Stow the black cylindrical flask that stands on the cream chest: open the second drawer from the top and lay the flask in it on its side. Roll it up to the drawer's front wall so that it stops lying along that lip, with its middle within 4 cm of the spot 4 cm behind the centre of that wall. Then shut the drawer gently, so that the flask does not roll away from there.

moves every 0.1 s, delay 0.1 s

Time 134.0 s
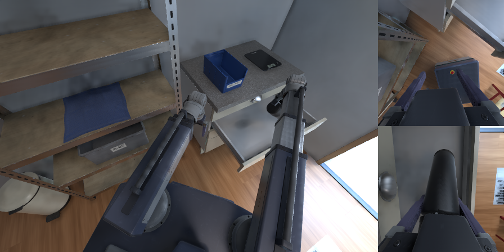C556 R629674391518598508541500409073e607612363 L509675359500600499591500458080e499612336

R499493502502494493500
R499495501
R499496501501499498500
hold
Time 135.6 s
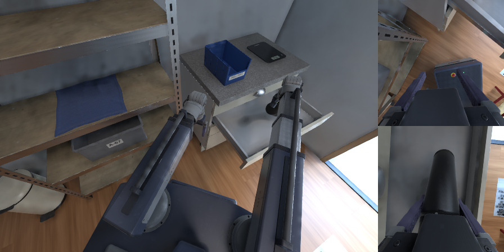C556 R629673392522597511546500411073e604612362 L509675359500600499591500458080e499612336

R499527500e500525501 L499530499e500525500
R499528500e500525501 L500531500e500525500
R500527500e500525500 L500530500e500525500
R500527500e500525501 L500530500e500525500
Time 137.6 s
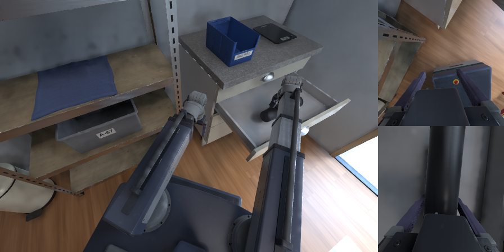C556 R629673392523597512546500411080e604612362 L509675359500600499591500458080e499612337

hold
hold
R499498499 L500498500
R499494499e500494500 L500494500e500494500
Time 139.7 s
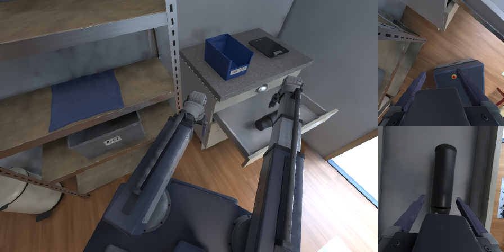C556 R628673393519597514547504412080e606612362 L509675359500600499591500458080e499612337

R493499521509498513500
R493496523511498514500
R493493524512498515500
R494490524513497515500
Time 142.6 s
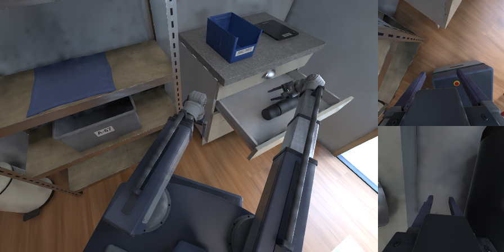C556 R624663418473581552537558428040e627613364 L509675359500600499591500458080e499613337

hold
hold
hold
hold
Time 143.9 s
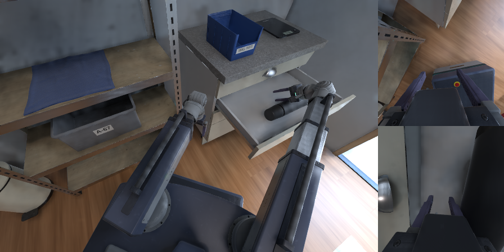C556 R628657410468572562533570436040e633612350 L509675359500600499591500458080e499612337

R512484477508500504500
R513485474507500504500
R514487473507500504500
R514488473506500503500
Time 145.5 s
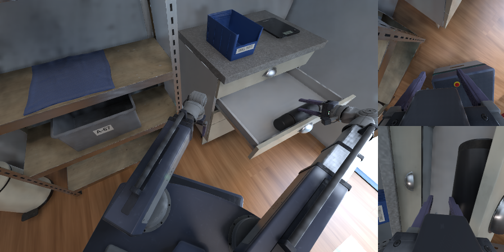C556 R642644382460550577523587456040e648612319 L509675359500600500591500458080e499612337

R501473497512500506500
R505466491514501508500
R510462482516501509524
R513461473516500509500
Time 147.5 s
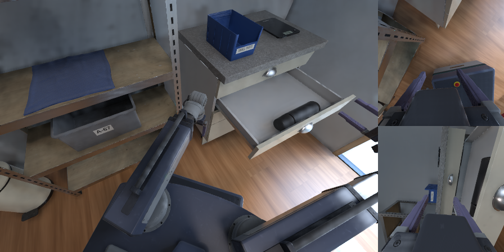C556 R658613351454500589500600500064e663612286 L509675359500600500591500458080e499612337

hold
R499500501 L499501500
R499503501e500505501 L499504500e499505500
R499509500e500511500 L500510500e499511500
R500516500e500517500 L500517500e500517500
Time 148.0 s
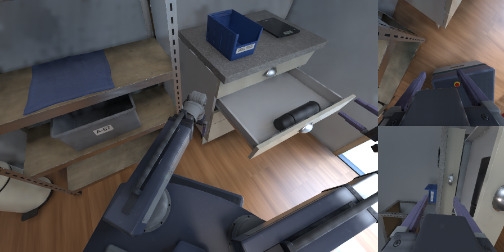C556 R658612351454500589500600500064e663613287 L509675359500600500591500458080e499613337

R500522500e501522500 L500523500e500522500
R500527500e501525500 L500528500e500525500
R499530500e500525500 L500530500e500525500
R499529500e500525500 L500530500e500525500
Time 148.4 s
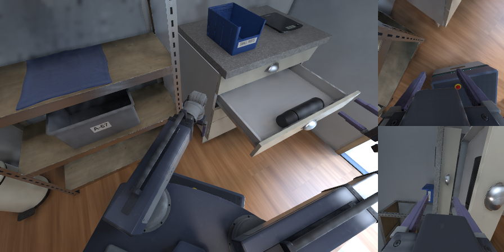C556 R658613351454501589500600499064e663613286 L509675359500600500591500458080e499613337

R500528500501500500500e500525500 L499531500e499525500
R500526500e501525500 L499530500e499525500
R500527500e500525500 L500532500e499525500
R499527500e500525500 L500531500e500525500
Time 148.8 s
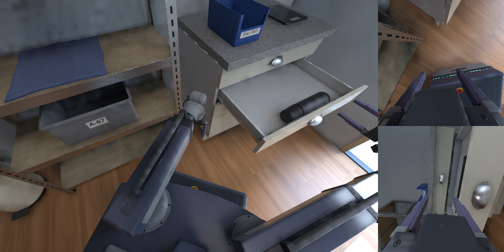C556 R658613351454501589501600499064e663613286 L509675359500600500591500458080e499613337

R499526500e500525500 L500531500e500525500
R499527500e500525500 L499532500e500525500
R500526501e501525501 L500531500e500525500
R500526501e501525501 L500531500e500525500
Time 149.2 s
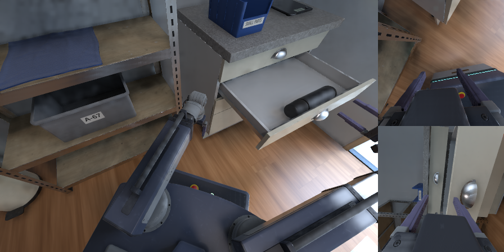C556 R658614351454502589501600498064e663614286 L509675359500600500591500458080e499614337

R500526500e501525500 L500531500e500525500
R500526500e500525500 L500530500e500525500
R500526500e500525500 L500530500e500525500
R499525500e500525500 L500530500e500525500
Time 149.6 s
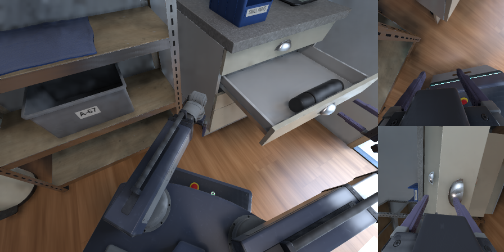C556 R658613351454501589501600499064e663613287 L509675359500600500591500458080e499613337

R499522500e500525500 L499527500e499525500
R499518500e500522500 L499522500e499522500
R500511500e501515500 L500514500e500515500
hold
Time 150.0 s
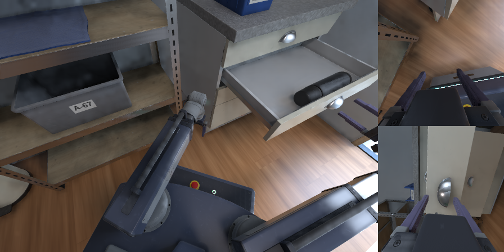C556 R658613351454500589500600500064e663613286 L509675359500600500591500458080e499613337

hold
R499498501
R497499506
R494499511
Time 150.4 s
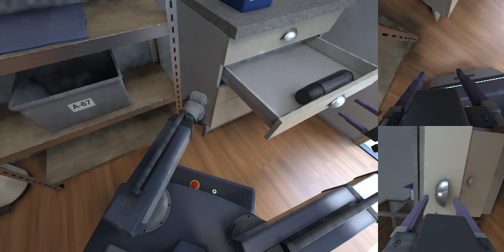C556 R658612351454500589500600500064e663612287 L509675359500600500591500458080e499612337

R491499517
R490499519
R492499516
R494499511
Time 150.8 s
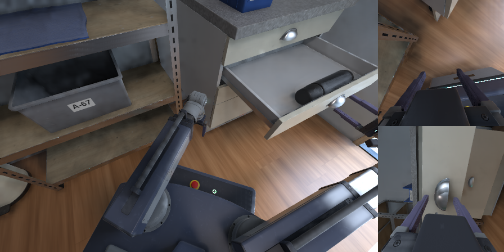C556 R654612358454500589500600500064e660612292 L509675359500600500591500458080e499612337

R497499505
hold
hold
R500499500500500500460
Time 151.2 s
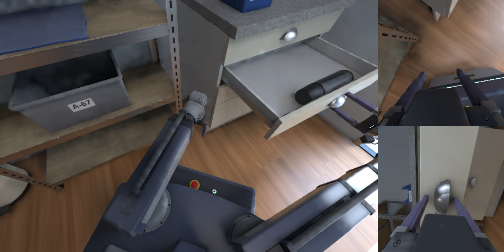C556 R653612359454500589500600500064e659612293 L509675359500600500591500458080e499612337

R500499500500500500460
R500499500500500500460
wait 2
R499499500500500500460
R499499500500500500460
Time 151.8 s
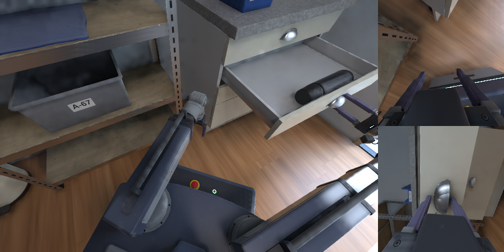C556 R653612359454500589500600500041e660612293 L509675359500600500591500458080e499612337

R499499500500500500464
hold
hold
R498499503
R496499507
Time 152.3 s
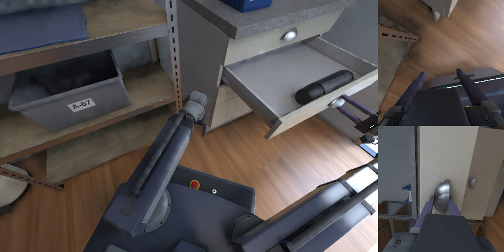C556 R653613359454500589500600500034e659612293 L509675359500600500591500458080e499612337

R492499514
R489499521
R485499528
R482499534
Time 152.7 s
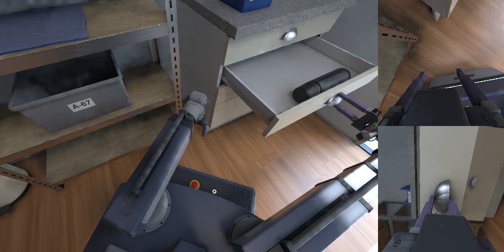C556 R651613365454500589500600500034e656612299 L509675359500600500591500458080e499612337

R480499538
R478499541
R478499541
R478499542
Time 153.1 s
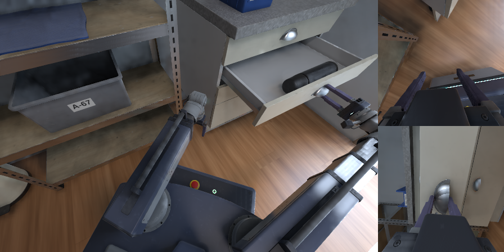C556 R643613379454500589500600500034e650612311 L509675359500600500591500458080e499612337

R478499541
R478499541
R478499541
R478499541
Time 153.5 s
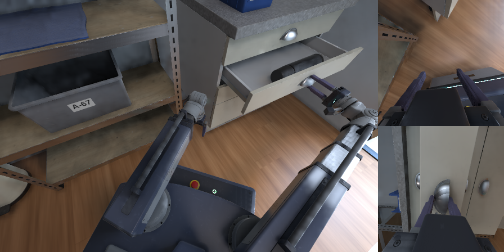C556 R635613395454500589500600500034e643612325 L509675359500600500591500458080e499612337

R479499540
R479499541
R479499540
R479499540
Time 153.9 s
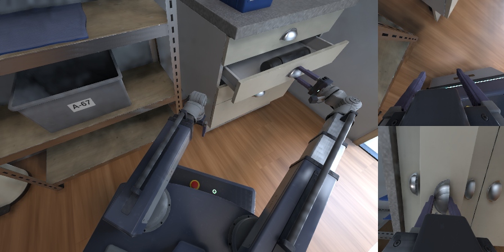C556 R627613411454500589500600500034e637612339 L509675359500600500591500458080e499612336

R480499537
R482499534
R485499528
R488499522
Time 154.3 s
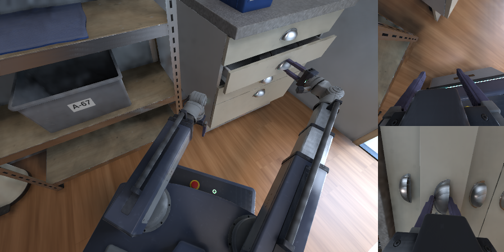C556 R620613425454500589500600500034e632612350 L509675359500600499591500458080e499612336

R491499516
R493499512
R495499508
R496499506
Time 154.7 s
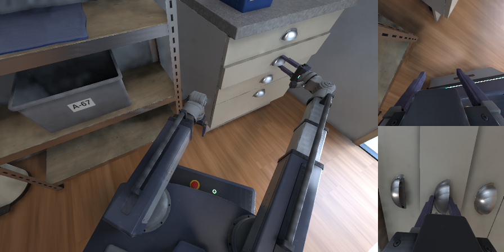C556 R616613431455500589500600500034e630612355 L509675359500600499591500458080e499612336

R497499505
R497499505
R497499504500499500517
hold
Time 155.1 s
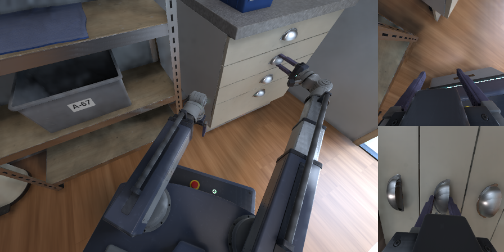C556 R615613433454500589500600500034e629612357 L509675359500600499591500458080e499612336

hold
R499499502
hold
hold
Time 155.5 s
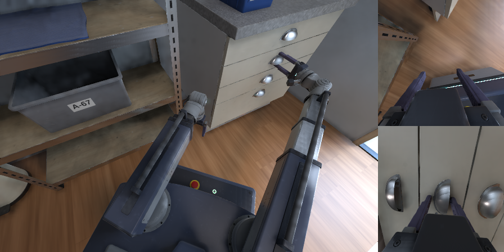C556 R615612433454500589500600500051e630612358 L509675359500600499591500458080e499612336

R501499496500500500530
R504499490
R509499482
R514499474
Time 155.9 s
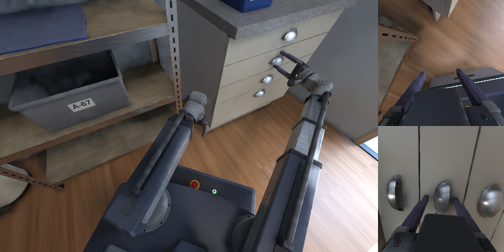C556 R616612431454500589500600500073e631612355 L509675359500600499591500458080e499612336

R516499468
R518499465
R515499469
R512499476
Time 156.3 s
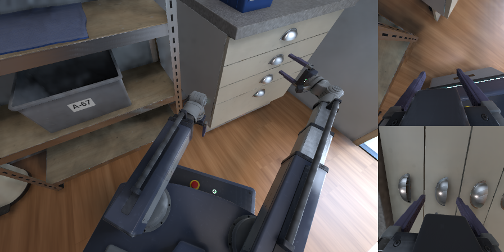C556 R623612419454500589500600500080e636612343 L509675359500600499591500458080e499612336

R507499485
hold
R501499498
hold
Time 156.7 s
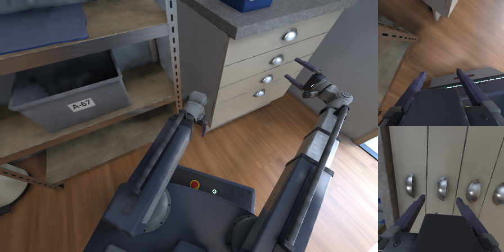C556 R625612414454500589500600500080e637612340 L509675359500600499591500458080e499612337

hold
hold
hold
hold
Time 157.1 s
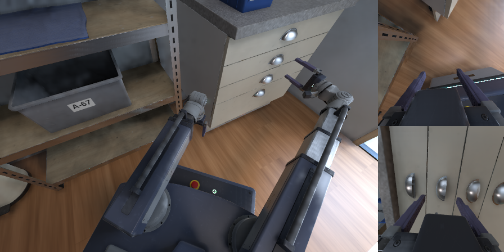C556 R625612414454500589500600500080e637612340 L509675359500600499591500458080e499612336

hold
hold
hold
hold
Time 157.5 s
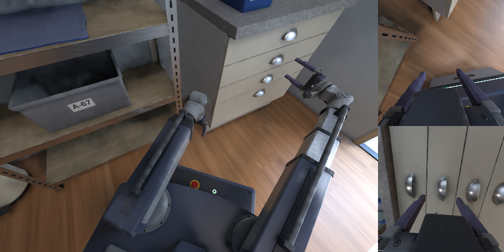C556 R625612414454500589500600500080e637612340 L509675359500600499591500458080e499612336

done
